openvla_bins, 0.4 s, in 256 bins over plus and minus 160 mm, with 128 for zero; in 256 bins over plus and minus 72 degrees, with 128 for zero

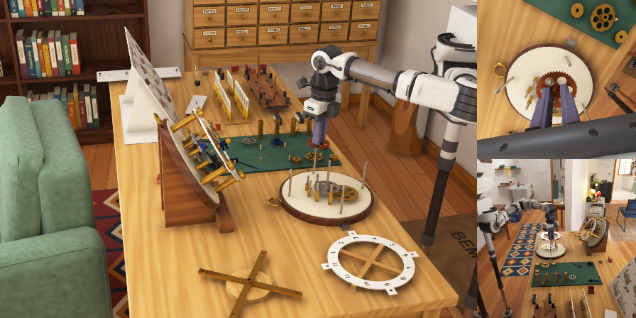R 218 -56 1571, -2 87 49, 65 -36 67, 13. Base. Camera 848, 2 -88 -48

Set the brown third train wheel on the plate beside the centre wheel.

129 171 131 128 125 127 1 128 128 128
